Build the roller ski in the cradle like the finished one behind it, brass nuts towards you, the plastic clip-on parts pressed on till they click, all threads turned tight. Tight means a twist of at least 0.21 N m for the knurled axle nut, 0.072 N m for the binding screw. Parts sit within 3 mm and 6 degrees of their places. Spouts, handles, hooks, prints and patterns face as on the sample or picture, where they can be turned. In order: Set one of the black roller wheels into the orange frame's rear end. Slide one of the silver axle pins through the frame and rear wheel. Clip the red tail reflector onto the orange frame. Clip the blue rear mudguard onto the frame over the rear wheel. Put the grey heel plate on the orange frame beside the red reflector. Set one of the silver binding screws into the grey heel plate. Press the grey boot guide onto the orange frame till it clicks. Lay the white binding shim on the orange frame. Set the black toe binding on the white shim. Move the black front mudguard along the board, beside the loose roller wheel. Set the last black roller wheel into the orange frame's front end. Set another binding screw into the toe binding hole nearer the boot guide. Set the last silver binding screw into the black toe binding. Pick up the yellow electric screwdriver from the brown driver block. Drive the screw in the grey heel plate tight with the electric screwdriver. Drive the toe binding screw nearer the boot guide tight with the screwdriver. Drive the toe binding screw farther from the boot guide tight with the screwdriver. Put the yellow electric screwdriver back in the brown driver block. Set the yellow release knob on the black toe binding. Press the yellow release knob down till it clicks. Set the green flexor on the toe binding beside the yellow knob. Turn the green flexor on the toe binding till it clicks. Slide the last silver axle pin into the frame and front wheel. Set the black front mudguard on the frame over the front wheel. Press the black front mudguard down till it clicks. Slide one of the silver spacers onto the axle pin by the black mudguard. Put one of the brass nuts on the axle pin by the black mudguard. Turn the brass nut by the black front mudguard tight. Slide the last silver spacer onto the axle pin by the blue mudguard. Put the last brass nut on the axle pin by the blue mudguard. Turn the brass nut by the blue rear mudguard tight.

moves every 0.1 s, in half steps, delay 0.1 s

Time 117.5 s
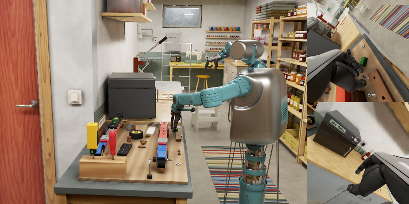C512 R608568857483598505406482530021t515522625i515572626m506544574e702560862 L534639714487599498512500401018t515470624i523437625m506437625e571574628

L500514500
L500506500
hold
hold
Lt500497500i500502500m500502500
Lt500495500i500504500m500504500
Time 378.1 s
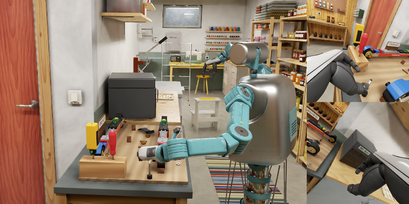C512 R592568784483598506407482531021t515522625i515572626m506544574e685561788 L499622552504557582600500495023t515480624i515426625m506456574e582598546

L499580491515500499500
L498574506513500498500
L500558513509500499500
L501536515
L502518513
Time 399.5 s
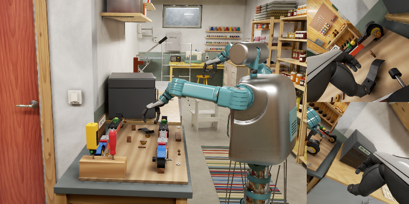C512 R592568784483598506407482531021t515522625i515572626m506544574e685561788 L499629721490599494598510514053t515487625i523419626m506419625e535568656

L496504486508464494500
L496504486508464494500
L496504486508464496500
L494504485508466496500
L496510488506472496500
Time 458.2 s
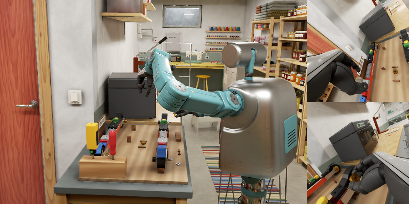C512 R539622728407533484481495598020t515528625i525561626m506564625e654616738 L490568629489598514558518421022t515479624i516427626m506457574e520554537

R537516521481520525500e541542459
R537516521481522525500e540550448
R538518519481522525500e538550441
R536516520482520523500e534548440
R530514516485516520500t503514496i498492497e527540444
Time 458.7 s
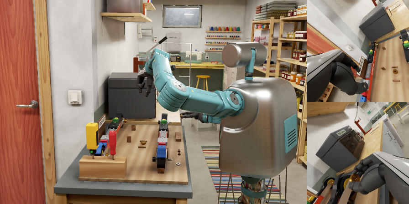C512 R549625734400509498499510599020t515528625i525561626m506564625e665627727 L490568629489598514558518421022t515479624i516427626m506457574e520554537

R522510511489512515500e517530455
R511504506495508509500e507518471
R503502503
hold
hold
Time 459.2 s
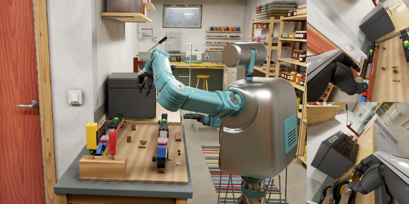C512 R553626737400500506505517598020t517528625i524562626m506564625e669634717 L490568629489598514558518421022t515479624i516427626m506457574e520554537

hold
L502506513501504498500
L503514528503508497500
L507528555506516496500
L511538575507524492500
L513546588509530490500
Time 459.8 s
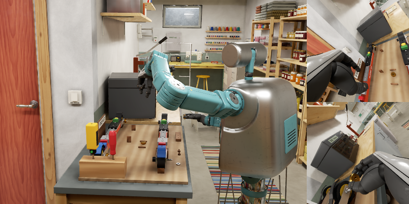C512 R553626737400500506506517598020t517528624i524562626m506564625e669634717 L491571635492598517554518418022t515479624i516427626m506457574e518553539

Rt501513496 L514548593509530490500
L514548593511530493500
L513548595511530491500e470496566
L513548595511530491500e470502572
L513548595511530491500e469514582
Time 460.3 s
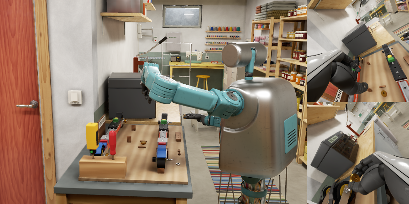C512 R553626737400500506506517598020t516528624i524562626m506564625e669634717 L495584659506597524531521407022t515479624i516427626m506457574e510551554

L513548595511530493500e469528587
L512546592511528493500e474534586
L514544587508520496500
L514542580506514502500
L514538574504508506500
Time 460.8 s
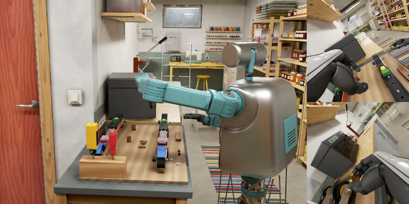C512 R553626737400500506506517598020t516528624i524562625m506564625e669634717 L499596684519594529509527404022t515479624i516427626m506457574e503557576

L512536571504504508500
L512534571503502509500
L514536572503500509500
L515536570503500509500e511506569
Rt500513497 L513534570503502509500e515508570
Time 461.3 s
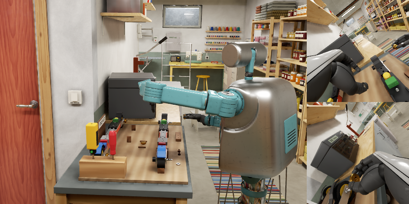C512 R553626737400500506506517598020t516528624i524562625m506564625e669634717 L503606704514594531503530405022t515479624i516427626m506457574e503562595

L513534570503502509500
L512536571503502509500
L512536571503502509500
L512536571501502509500
L513536570501502509500
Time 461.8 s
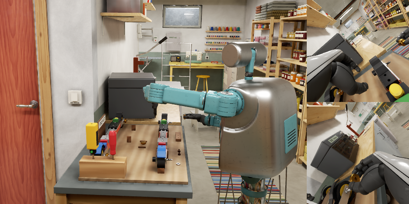C512 R553626737400500506506517598020t515528624i524561625m506564625e669634717 L506615722507594532498533405022t515479624i516427626m506457574e509568614

L512536567503500509500
L510536554504500508500
L507534538
L504528520501500503500
L501518509
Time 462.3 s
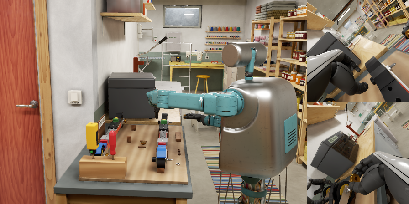C512 R553626737400500506506517598020t515528624i524561625m506564625e669634717 L509625738502594534495534406022t515479624i516427626m506457574e518578629

L497508501
hold
hold
hold
L504504499
L506508500
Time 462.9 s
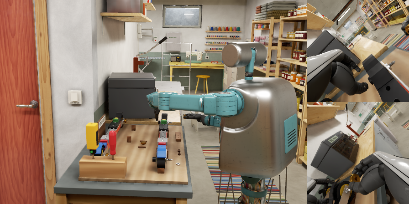C512 R553626737400500506505517598020t515528624i524561625m506564625e669634717 L509627739501594534495534406022t515479624i516427626m506457574e520580631

L511512499
L513516498500502500500
L511520497
L509522497e500504500
L504520499e502504501
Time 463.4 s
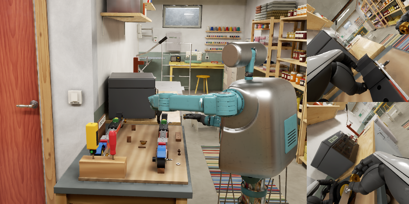C512 R553626737400500506505517598020t515528624i524561625m506564625e669634717 L511631738502594534494534406022t515479624i516427626m506457574e519581630

Rt502514496 L502518501
L500516500
L500508500
hold
L500502500
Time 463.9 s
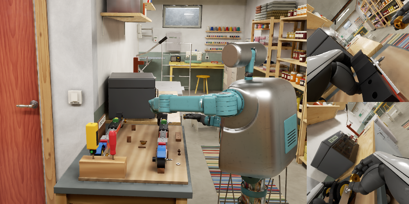C512 R553626737400500506506517598020t516528624i524561625m506564625e669634717 L512635738502594534494534406022t515479624i516427626m506457574e520583631

Lt500498500i499504499
Lt500496500i499507499
hold
Lt500496500i500505500
Lt500497500i500504500
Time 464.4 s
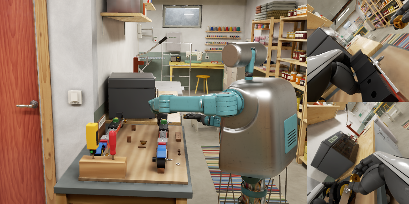C512 R553626737400500506505517598020t516528624i524561625m506564625e669634717 L512635738502594534494534406017t515476624i515432625m506457574e520583631

Lt500497500i500504500
Lt500497500i500505500
Lt500496500i500499500
Li500499500
Lt500496501
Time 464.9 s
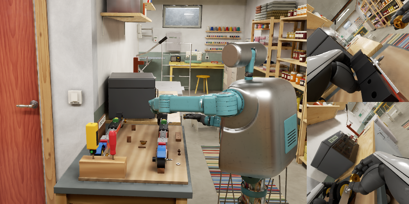C512 R553626737400500506506517598020t516528624i524561625m506564625e669634717 L512635738502594534494534406011t515472624i515436626m506457574e520583631

Lt500496500
Lt500496500
Lt501496499i501505499
Lt501492497i501511497m500500497
Lt502490496i502514496
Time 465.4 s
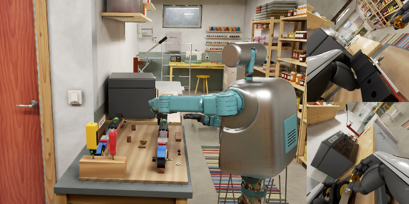C512 R553626737400500506505517598020t516528624i524561625m506564625e669634717 L512635738502594534494534406008t515468625i515434626m506456574e520583631

Lt501489496m500500497
Lm500500497
Lt501492498i501509498m500500497
Lm500500497
Lm500500497
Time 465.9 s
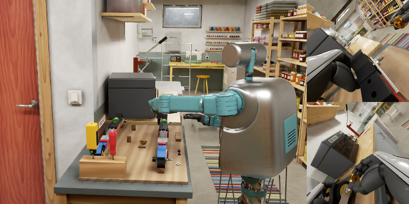C512 R553626737400500506505517598020t516528624i524561625m506564625e669634717 L512635738502594534494534406007t515468624i515436625m506456570e520583631

L502500501m500500497
L504500499
Lm500500497
Lt502490498i502511497m500500497
Lt502488497i502513496
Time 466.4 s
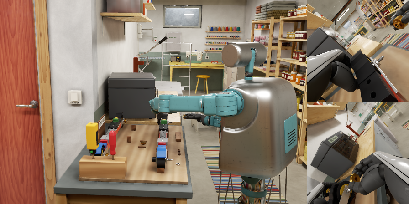C512 R553626737400500506505517598020t516528624i524561625m506564625e669634717 L512635738502594534494534406007t514468624i515436626m506456566e520583630

Lt502486496i502515495m500499498
Lt503485495i503517494
R500502500 Lt503482494i503520493
R489508501e490512484 Lt503481493
R479518501e479526468
R461530502e464536450
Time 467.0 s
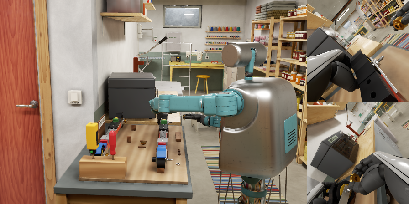C512 R552627737400500506506517598020t516528624i524561625m506564625e668635716 L512635738502594534494534406007t514467624i515437625m506455563e520583630

R448538504e450538441
R447536502e447532445
R455526502e452524455
R468512502e464514469 Li504521492
R480504502e477508482
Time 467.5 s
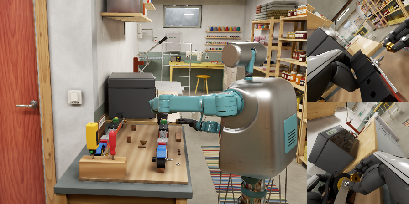C512 R540635737400500505505517598020t516528624i524561625m506564625e656643703 L512635738502594534494534406006t514467624i515437625m506455563e520583630

R492500499e490502491
hold
hold
hold
hold
hold
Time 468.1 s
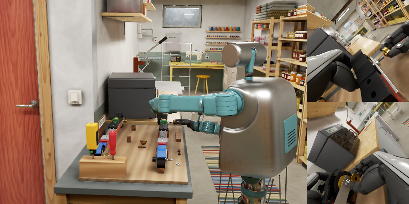C512 R537636738400500506505517598020t516528624i524561625m506564625e653644700 L512635738502594534495534406006t515467624i516437625m506455563e520583630

Re497506489
R500500500
R498500499e494506481
R493500502e490504480
R491500501e487504483 Lt504482494
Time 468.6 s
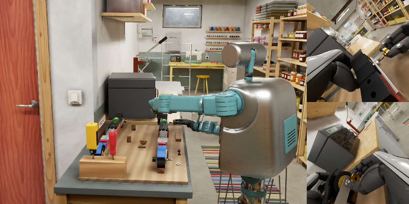C512 R537636738400500506505517598020t516528624i524561625m506564625e653645698 L512635738502594534494534406006t515467624i516437625m506455563e520583630

R489500501
R489500501
R492500499
R494498500
hold
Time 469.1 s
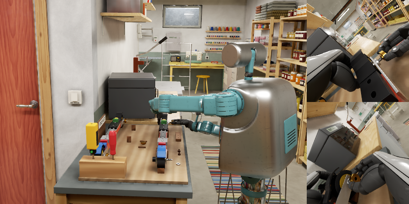C512 R534636738400500506505517598020t516528624i524561625m506564625e650646695 L512635738502594534494534406006t515467624i516437625m506455563e520583630

hold
hold
R497500501
R494500500
R489500501
R491500501498500499500
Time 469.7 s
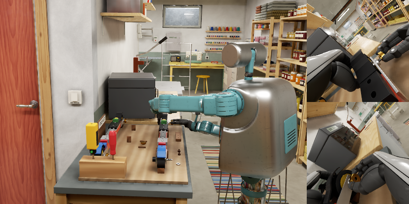C512 R533636738400500506505517598020t516528624i524561625m506564625e648645695 L512635738502594534494534406006t515467624i516437625m506455563e520583630

R496500501494500500500
R498500499487500502500
R498500499476500503500
R498500499468500502500
R498500499461500502500
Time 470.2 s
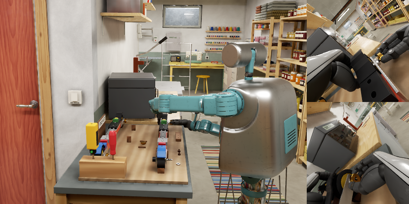C512 R532636738400500506505526596020t516528624i524561625m506564625e647645696 L512635738501594534495534406006t515467624i516437625m506455563e520583630

R498500499460500501500e493494521
R498500499460500501500
R498500499460500501500
R498500499459498503500
R498500499459498503500t503514496i498493498m500494497
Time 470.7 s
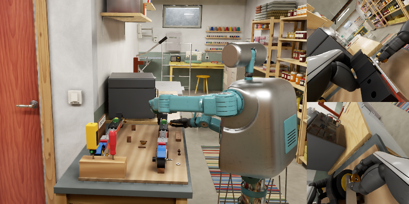C512 R532636738400500506505558581020t515528624i524561625m506564625e645644700 L512635738501594534495534406006t515467624i516437625m506455563e520583630

R498500499460500501500
R496500499460500501500e487492515
R498498499460500501500
R498498499461500502500
R498500499470500501500
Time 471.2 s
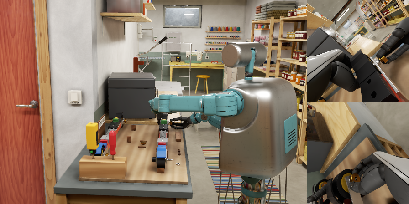C512 R532636738400500506503583556020t516528624i524562625m507564624e643643702 L512635738501594534495534406006t515467624i516437625m506455563e520583630

R499502497480498502500t502510498i499494499m500496499
R499502497489498501500t501504500i500498500m500499500
R499502497494500500500t500499500i500501500m499500500
Rt500499500i500502500m499501500
Rt501498500i500502500m499502500
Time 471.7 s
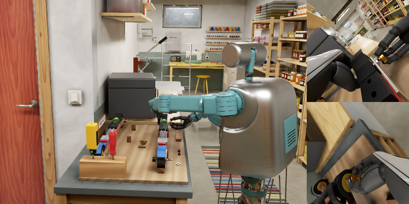C512 R532636739400500505502590543021t516527625i524562626m507564625e642642704 L512635738501594534495534406007t516467624i516437625m506455563e520583630

Rt501498500i500503500m499503500
Rt500495500i500507500m499507500
R499504496i500508500m499509500
Rm499510500
Rm499510500
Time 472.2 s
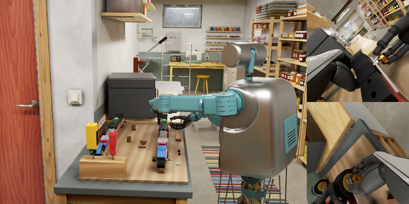C512 R532635739400500506502590543031t516522625i524569626m507568625e641642704 L512635738501594534494534406006t515467624i516437625m506455563e520583630

Rm499510501
Rm498509501
Rm498509501
Rm498509500
hold
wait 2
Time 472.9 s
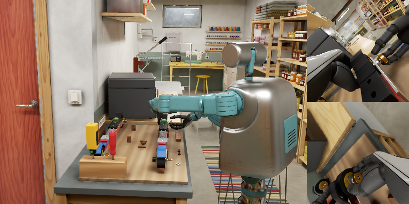C512 R532634738400500505502590543037t516521625i524572626m506573625e641642704 L512635738501594534494534406006t515467624i516437625m506455563e520583630

hold
R503514497503500499500
R503514497509500499500m498508501
R505514497521500499500
R506514500530500499500 Lt505482494
R505514504537502497500
R505512504539502498500e519504494
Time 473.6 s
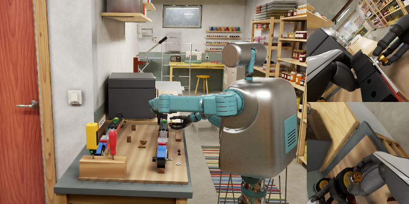C512 R532635737400500505503583556037t516521625i524572626m505574626e642643702 L512635738501594534495534406006t515467624i516437625m506455563e520583631

R506510502540500499500
R506508502540498499500m501505500
R504504499541500497500m501502500
R502502501540500499500m501499500
R503500499540500499500m501493500
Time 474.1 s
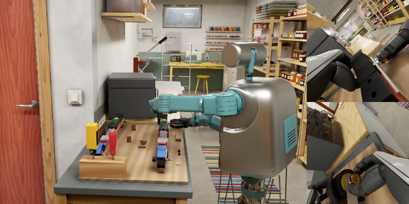C512 R532636738400500506505558581040t516521625i524572626m505581626e646644700 L512635738501594534494534406006t516467624i516437625m506455563e520583630

R503500499540500499500m501493500
R503500499539500498500e508504488
R503500499536500499500m500497500
R503500499528500499500
R502500501517500499500
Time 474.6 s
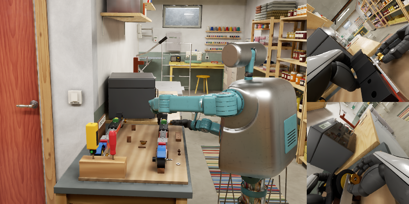C512 R533636738400500506505526596037t516521625i524572626m506573626e648645696 L512635738501594534494534406007t516467624i516437625m506455563e520583630

R502502507
R502500513502500501500
R501494515
R501486515
R502486520
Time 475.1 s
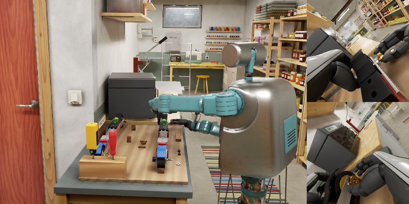C512 R533636740400500505505518598037t515520625i524572626m506572626e648645696 L512635738501594534494534406007t516467624i516437625m506455563e520583630

R503490524t500502500
R502498526t500504499e496498505
R503506528t500506499e494500498
R503516524t499508499e497502497
R503524518t497509499e499502497
